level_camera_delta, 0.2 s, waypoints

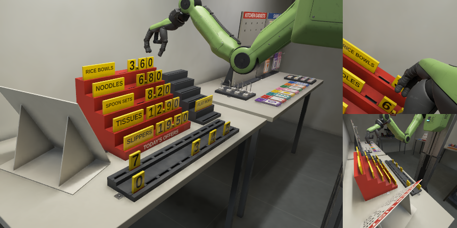R -55 179 1127, -15 99 -2, -83 -11 55, 40, tips 15 19 125, 24 74 125, 7 74 125, -10 40 66. Base. Camera 526, 2 36 93, 100 -7 0

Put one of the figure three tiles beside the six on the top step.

R503501497500500499500t500499500i500500500m500500500r500500500 B500500500
